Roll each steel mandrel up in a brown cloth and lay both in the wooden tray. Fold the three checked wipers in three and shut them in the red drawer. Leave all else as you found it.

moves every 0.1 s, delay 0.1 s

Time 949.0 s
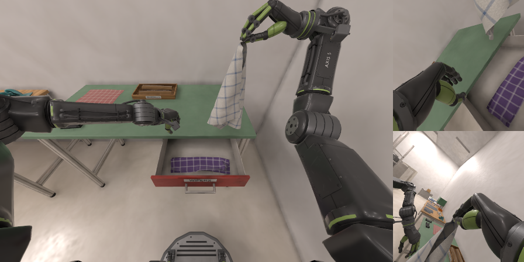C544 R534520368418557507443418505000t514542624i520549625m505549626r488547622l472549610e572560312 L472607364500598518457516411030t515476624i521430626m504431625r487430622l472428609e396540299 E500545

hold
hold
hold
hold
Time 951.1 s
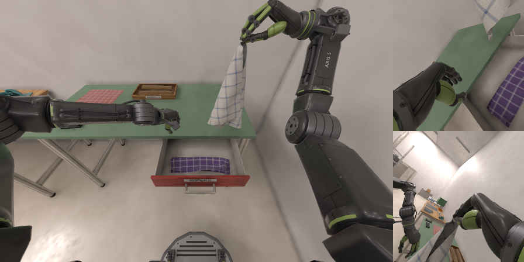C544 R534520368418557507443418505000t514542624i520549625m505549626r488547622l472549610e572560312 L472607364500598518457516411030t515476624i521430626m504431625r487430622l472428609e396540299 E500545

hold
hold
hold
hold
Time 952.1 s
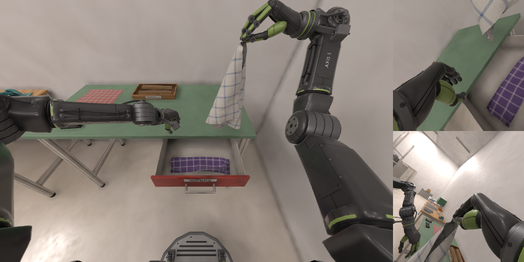C544 R534520368418557507443418505000t514542624i520549625m505549626r488547622l472549610e572560312 L472607364500598518457516411030t515476624i521430626m504431625r487430622l472428609e396540299 E500545

Re515497497
R501499498e520497494
Re519496494
Re520493494
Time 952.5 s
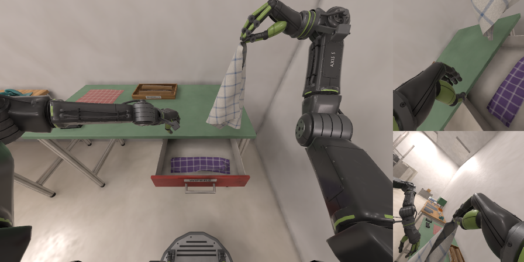C544 R534520368418557507443418505000t514542624i520549625m505549626r488547622l472549610e578560310 L472607364500598518457516411030t515476624i521430626m504431625r487430622l472428609e396540299 E500545

Re519492493
R500498498e516491494
Re514492493
Re514489494
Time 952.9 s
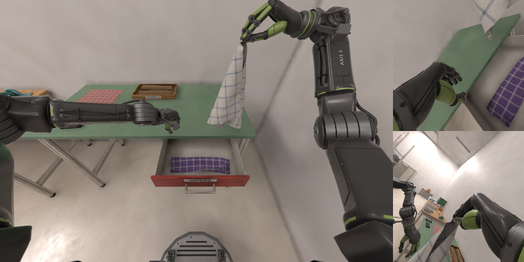C544 R534520368418557507443418505000t514542624i520549625m505549626r488547622l472549610e586557307 L472607364500598518457516411030t515476624i521430626m504431625r487430622l472428609e396540299 E500545

Re514488494
Re512487494 Le501501501
Re510487494
Re509485494
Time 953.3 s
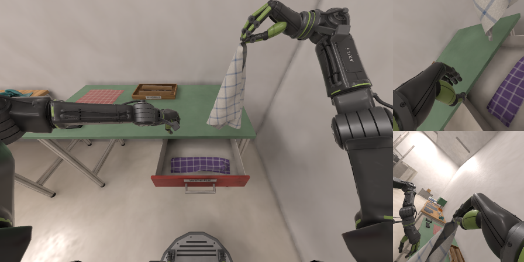C544 R534521368418557507443418505000t514542624i520549625m505549626r488547622l472549610e593552304 L472608364500598518457516411030t515476624i521430626m504431625r487430622l472428609e396540299 E500545

Re508487493
Re506486495
Re505486494
Re504484495
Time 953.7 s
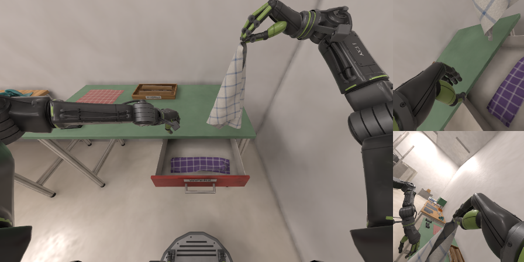C544 R534521368418557507443418505000t514542624i520549625m505549626r488547622l472549610e597546301 L472607364500598518457516411030t515476624i521430626m504431625r487430622l472428609e396540299 E500545

Re503484495
Re502484495
R499498498e500484496
Re499485496
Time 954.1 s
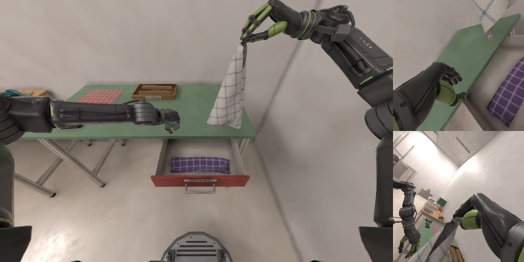C544 R534521368418557507443418505000t514542624i520549625m505549626r488547622l472549610e599539298 L472607364500598518457516411030t515476624i521430626m504431625r487430622l472428609e396540299 E500545

Re498484497
Re497484497
Re496484497
Re495484498
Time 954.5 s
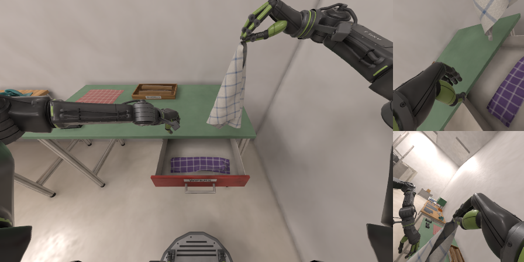C544 R534520368418557507443418505000t514542624i520549625m505549626r488547622l472549610e600532296 L472607364500598518457516411030t515476624i521430626m504431625r487430622l472428609e396540299 E500545

Re494484498
R498499499501501500500e496488496 L500499498501500499500t500509500i500491500m500490500r500490500l500491500
R498499499500504500500 L500498495502501497500t500510500i500490500
R497499499500507500500 L499496493503501496500l500493500
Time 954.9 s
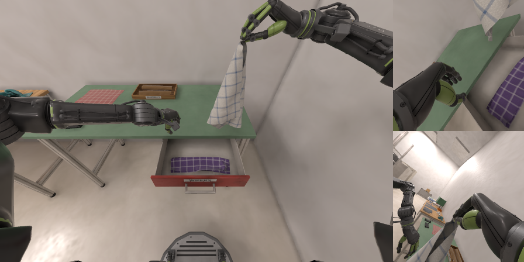C544 R534520368418557508443418505000t514542624i520549625m505549626r488547622l472549610e598525294 L472607364501598519457517411040t515480624i521425626m504425625r487425622l472423610e396540299 E500545

R497499499500508500500 L499495491503501495500
R497498498500508500500 L500495490504501494500
R497499499500508500500 L500496491504502494500
R497499499500509500500 L500496491504502494500
